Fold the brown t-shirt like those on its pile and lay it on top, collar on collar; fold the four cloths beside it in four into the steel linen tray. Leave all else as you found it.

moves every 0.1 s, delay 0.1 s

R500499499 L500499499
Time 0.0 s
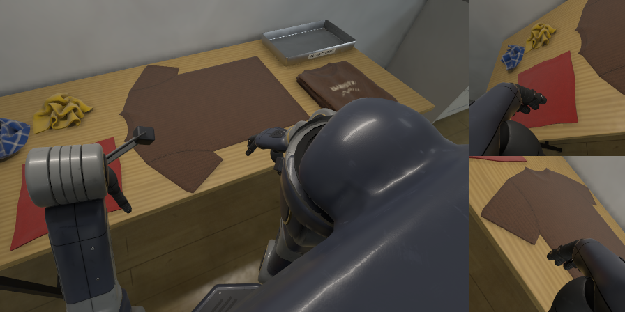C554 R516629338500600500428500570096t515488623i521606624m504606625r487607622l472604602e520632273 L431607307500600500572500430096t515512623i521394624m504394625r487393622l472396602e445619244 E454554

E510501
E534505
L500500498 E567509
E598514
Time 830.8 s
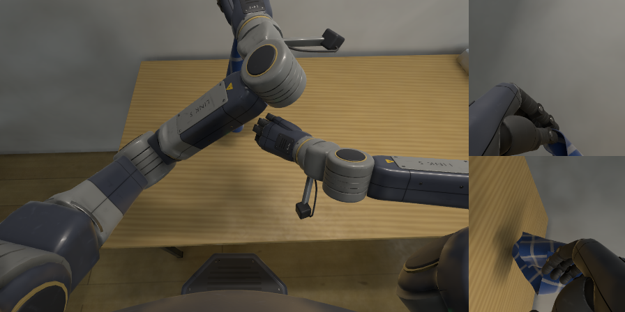C560 R522618331521570568407493535050t515514624i521579625m504579625r488580622l473582609e612571278 L500561368487561578517579441000t515456625i522446627m504452625r488453622l472451609e447596308 E500560

Le480469518
Le481466517
Le483464515
Le486467512
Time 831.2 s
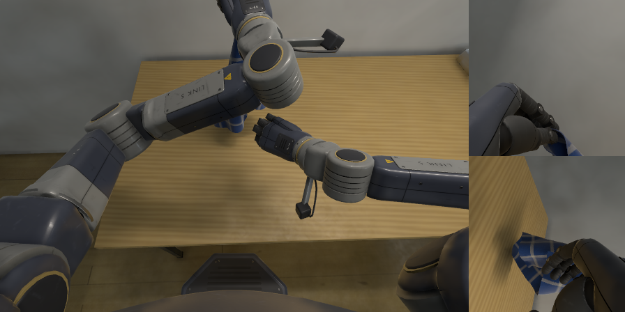C560 R522618331521570568407493535050t515514624i521579625m504579625r488580622l473582609e612571278 L500561368487561578517579441000t515456625i522446627m504452625r488453622l472451609e439581316 E500560

hold
hold
hold
hold
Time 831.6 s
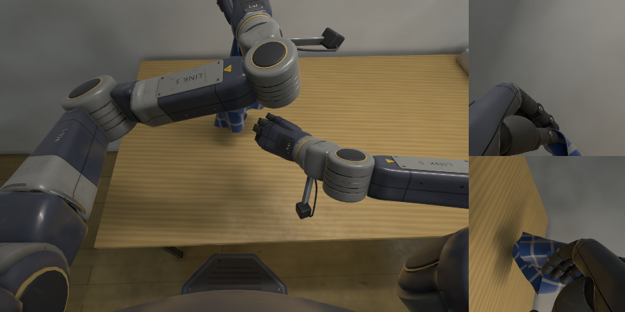C560 R522618331521570568407493535050t515514624i521579625m504579625r488580622l473582609e612571278 L500560368487561578517579441000t515456625i522446627m504452625r488453622l472451609e437577317 E500560

hold
R493499499501501499500t500497500i500503500m500503500r500503500l500503500
R486499500503503498500
R479499502504504496500
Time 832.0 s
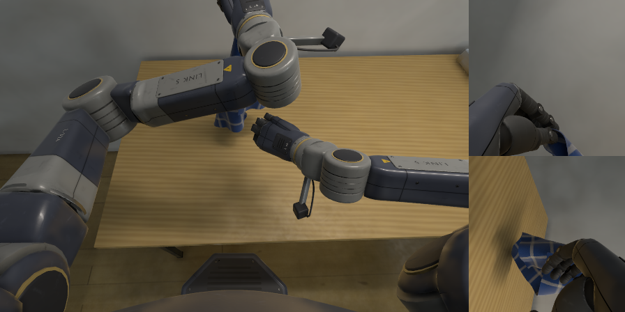C560 R519618331523569569407494537054t515512624i521581625m504581625r488582622l472584609e609574282 L500560368487561578516579441000t515456625i522446627m504452625r488453622l472451609e437577317 E500560

R475499504505505495500e464522537
R472499507506506495500e456522538
R471499510506507495500e453521535
R473500511506507494500e453517530
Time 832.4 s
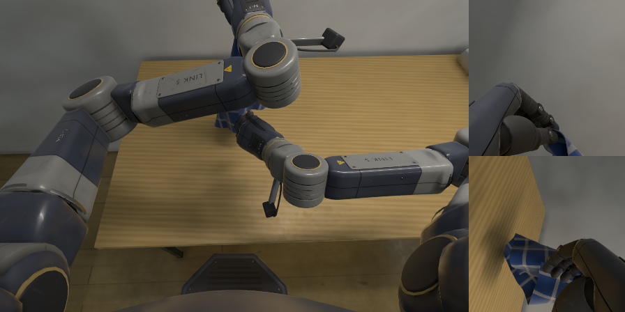C560 R508618335534561571410497544055t515511624i521582625m504582625r488583622l472585609e592584297 L500561368487561578517579441000t515456625i522446627m504452625r488453622l472451609e437577317 E500560

R476501513507506494500
R480503515506505495500
R485504516505505496500
R489504514504504497500
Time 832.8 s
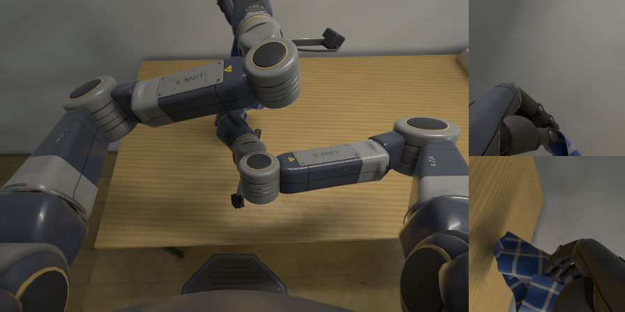C560 R500619342545552573415500552055t515511624i521582625m504582625r488583622l472585609e576588305 L500560368487561578517579441000t515456625i522446627m504452625r488453622l472451609e438577317 E500560

R493503511503502498500
R496501506
hold
hold
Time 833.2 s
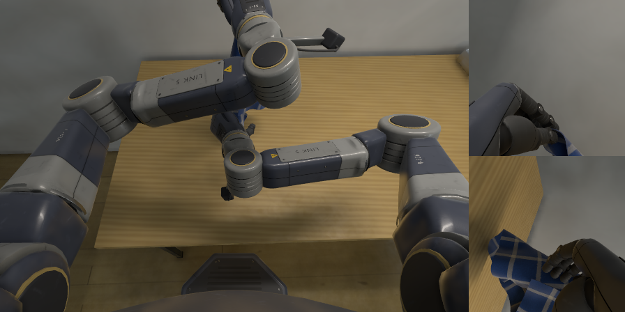C560 R498619345547549573416501554055t515511624i521582625m504582625r488583622l472585609e573589306 L500560368487561578517579441000t515456625i522446627m504452625r488453622l472451609e437577317 E500560

hold
hold
R500500499
R501500499
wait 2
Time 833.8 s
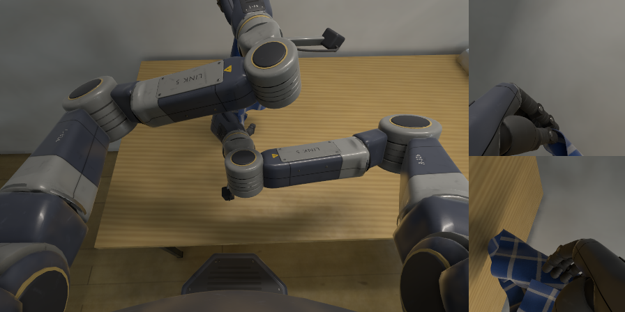C560 R499620345547549573416501554055t515511624i521582625m504582625r488583622l472585609e573589306 L500560368487561578517579441000t515456625i522446627m504452625r488453622l472451609e437577317 E500560

hold
R500500501
R501500504
R502501508
R503501510
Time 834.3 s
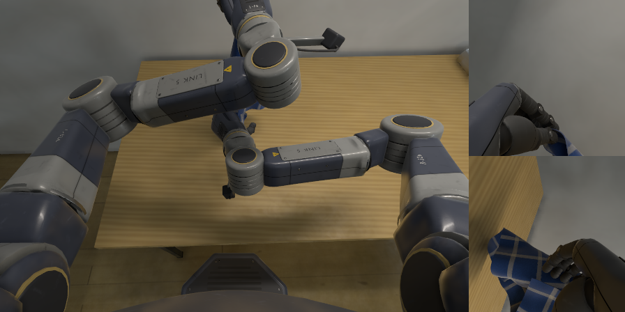C560 R499620347547549573416501554055t515511624i521582625m504582625r488583622l472585609e574588306 L500560368487561578517579441000t515456625i522446627m504452625r488453622l472451609e437577317 E500560

R503502512
R503502513
R503502512e504495501
R503501510e503494501
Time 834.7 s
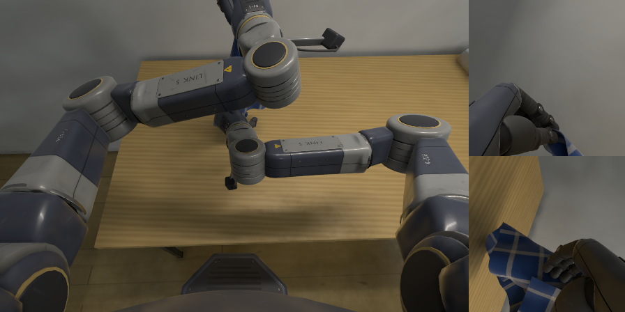C560 R501621353547550573416501554055t515511624i521582625m504582625r488583622l472585609e576587306 L500560368487561578517579441000t515456625i522446627m504452625r488453622l472451609e437577317 E500560

R502501508
R501500505
R500500502
hold
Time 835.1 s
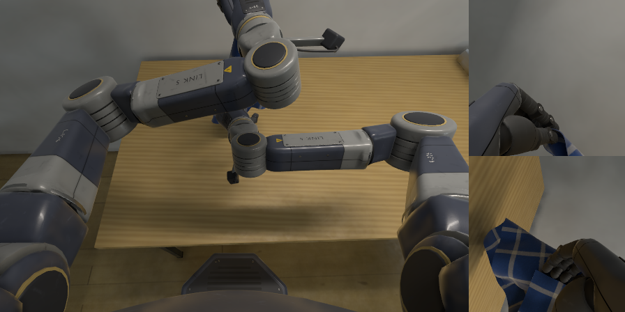C560 R501622356547549573416501554055t515511624i521582625m504582625r488583622l472585609e577586306 L500561368487561578517579441000t515456625i522446627m504452625r488453622l472451609e437577317 E500560

hold
hold
hold
hold
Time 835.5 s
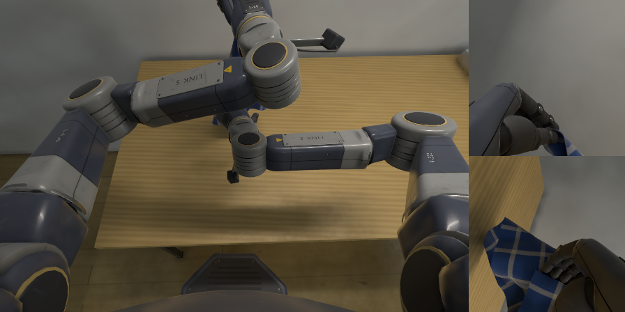C560 R501622356547549573416501554055t515511624i521582625m504582625r488583622l472585609e577586306 L500561368487561578517579441000t515456625i522446627m504452625r488453622l472451609e437577317 E500560

hold
hold
hold
hold
R500500502
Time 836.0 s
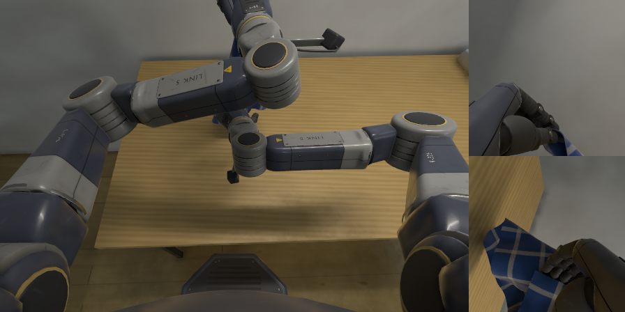C560 R501622356547549573416501554055t515511624i521582625m504582625r488583622l472585609e577586306 L500561368487561578517579441000t515456625i522446627m504452625r488453622l472451609e437577317 E500560

R499500506
R499500507
R499500506
R499500506
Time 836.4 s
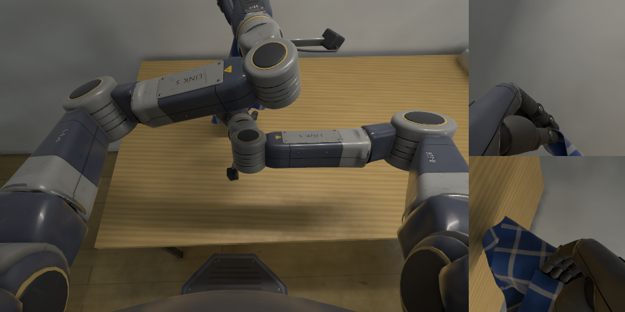C560 R501622358547549573416501554055t515511624i521582625m504582625r488583622l472585609e577586306 L500561368487561578517579441000t515456625i522446627m504452625r488453622l472451609e437577317 E500560

R499500506
hold
R500499501
hold
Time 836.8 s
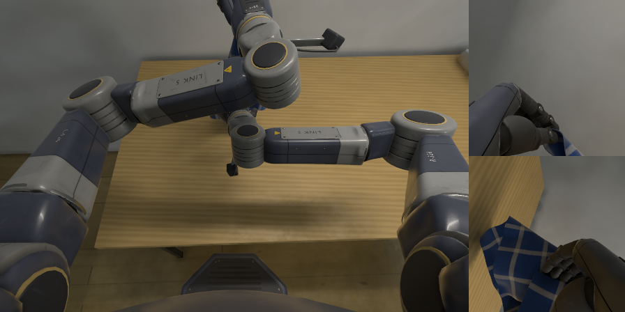C560 R501622360547550573416501554055t515511624i521582625m504582625r488583622l472585609e576586306 L500561368487561578517579441000t515456625i522446627m504452625r488453622l472451609e437577317 E500560

hold
hold
hold
hold
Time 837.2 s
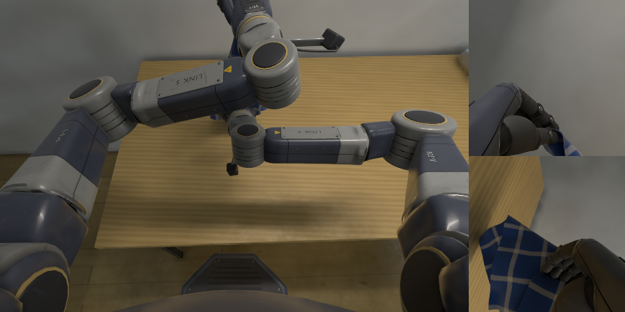C560 R501622361547549573416501554055t515511624i521582625m504582625r488583622l472585609e576586306 L500561368487561578517579441000t515456625i522446627m504452625r488453622l472451609e437577317 E500560

hold
hold
hold
hold
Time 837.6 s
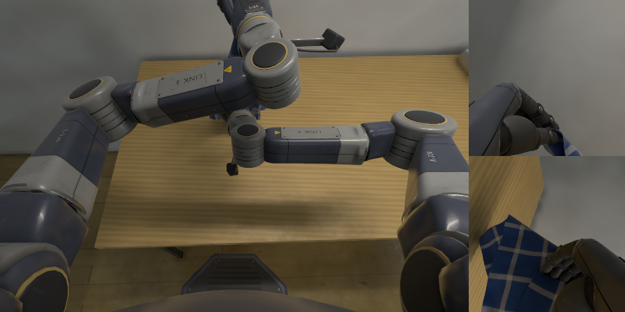C560 R501622361547549573416501554055t515511624i521582625m504582625r488583622l472585609e576586306 L500561368487561578517579441000t515456625i522446627m504452625r488453622l472451609e437577317 E500560

hold
hold
hold
hold
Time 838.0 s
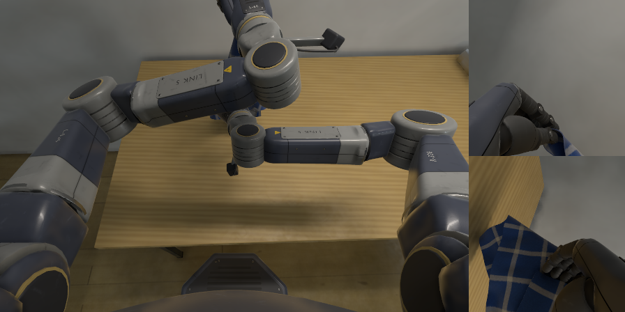C560 R501622361547549573416501554055t515511624i521582625m504582625r488583622l472585609e576586306 L500561368487561578517579441000t515456625i522446627m504452625r488453622l472451609e437577317 E500560

hold
hold
hold
hold
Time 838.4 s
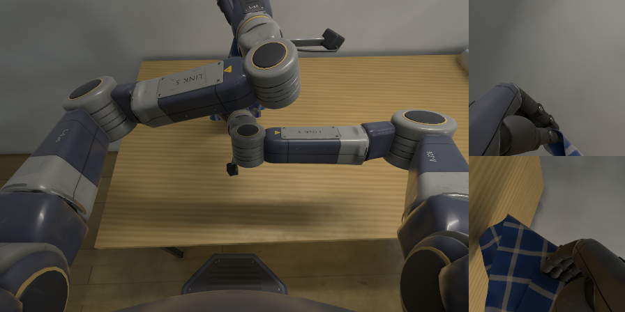C560 R501622361547549573416501554055t515511624i521582625m504582625r488583622l472585609e576586306 L500561368487561578517579441000t515456625i522446627m504452625r488453622l472451609e437577317 E500560

hold
hold
hold
hold
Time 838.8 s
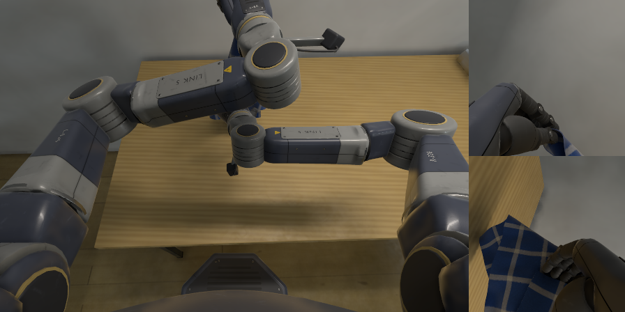C560 R501622361547549573416501554055t515511624i521582625m504582625r488583622l472585609e576586306 L500561368487561578517579441000t515456625i522446627m504452625r488453622l472451609e437577317 E500560

hold
R500500499502500499500
R500500499503500498500
R501501499504501497500
R502501499506500497500
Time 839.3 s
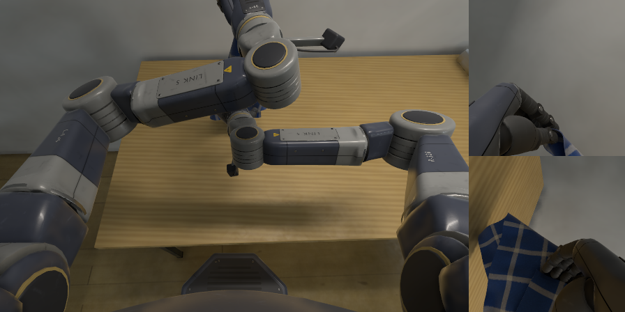C560 R501622361549545575416501554055t515511624i521582625m504582625r488583622l472585609e576586307 L500561368487561578517579441000t515456625i522446627m504452625r488453622l472451609e437577317 E500560

R502501499507500496500
R503501500508500495500
R504501501508500495500
R505500501508500495500e498498502
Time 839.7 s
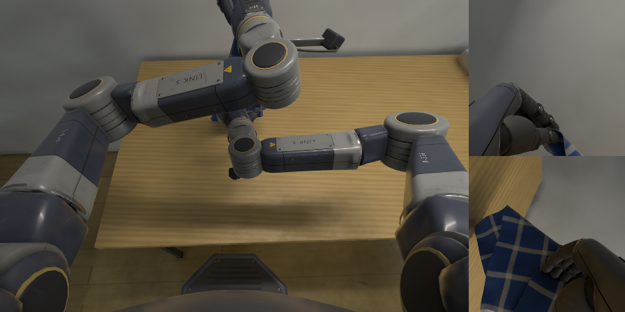C560 R503622362551533579416500554055t515511624i521582625m504582625r488583622l472585609e575587306 L500561368487561578517579441000t515456625i522446627m504452625r488453622l472451609e437577317 E500560

R505499500508500495500e498497503
R506499500507500495500
R507500499505500496500
R507499499503500498500
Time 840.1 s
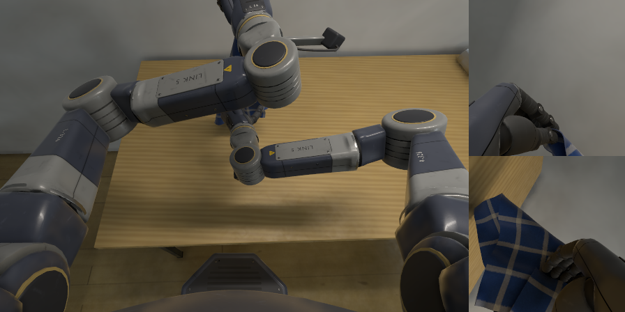C560 R506622362553522582416501554055t515511624i521582625m504582625r488583622l472585609e575586307 L500560368487561578517579441000t515456625i522446627m504452625r488453622l472451609e438577317 E500560

R505499499
R504499499
hold
hold
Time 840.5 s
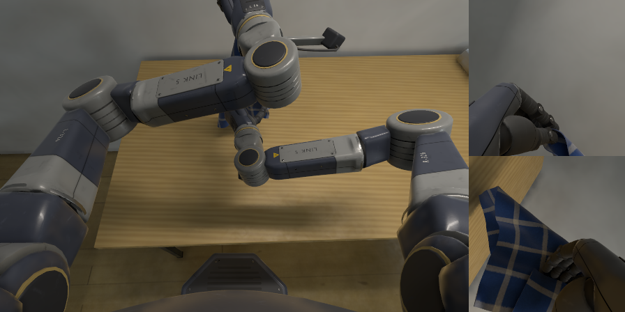C560 R508621362553521582416500554055t515511624i521582625m504582625r488583622l472585609e577585306 L500560368487561578517579441000t515456625i522446627m504452625r488453622l472451609e437577317 E500560

hold
R500500498
hold
hold
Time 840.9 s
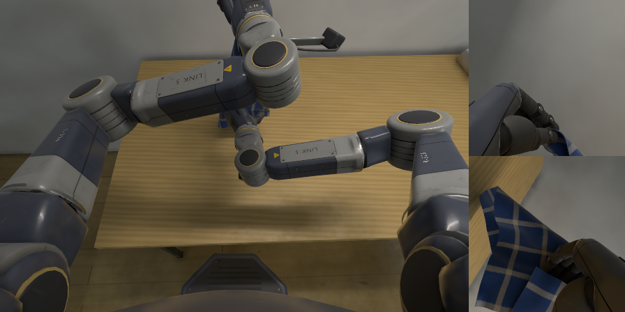C560 R508622362553521582416500554055t515511624i521582625m504582625r488583622l472585609e577585306 L500560368487561578517579441000t515456625i522446627m504452625r488453622l472451609e437577317 E500560

hold
hold
hold
hold
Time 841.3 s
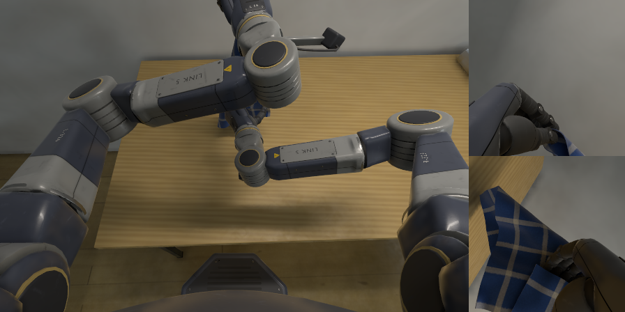C560 R508622362553521582416500554055t515511624i521582625m504582625r488583622l472585609e577586306 L500560368487561578517579441000t515456625i522446627m504452625r488453622l472451609e437577317 E500560

hold
hold
hold
hold
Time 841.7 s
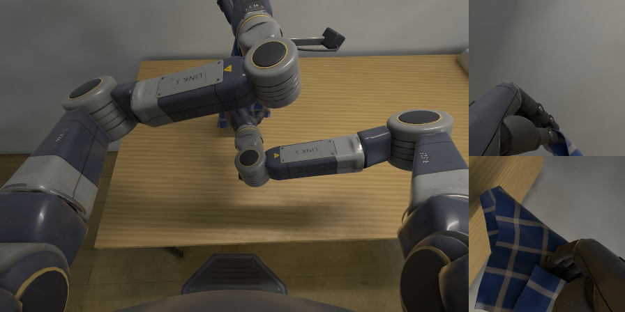C560 R508622362553521582416500554055t515511624i521582625m504582625r488583622l472585609e577586306 L500560368487561578517579441000t515456625i522446627m504452625r488453622l472451609e437577317 E500560

hold
R501499499t500506500i500495500m500495500r500495500l500495500
R502499499
R503499498501500500500i500495500m500495500r500495500
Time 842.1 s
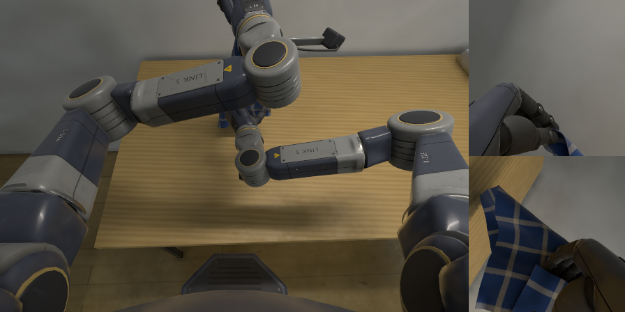C560 R508622362553521582416500554048t515515624i521578625m504579625r488579622l472581609e577585306 L500560368487561578517579441000t515456625i522446627m504452625r488453622l472451609e437577317 E500560

R504499498t500508499i500496500m500498500r500494500l500495500
R505499498t500501500i500499500r500499500l500499500
R505499499t500507500i500496500m500498500r500495500l500494500
R504499499t500497500i500501500m500499500r500502500l500501500
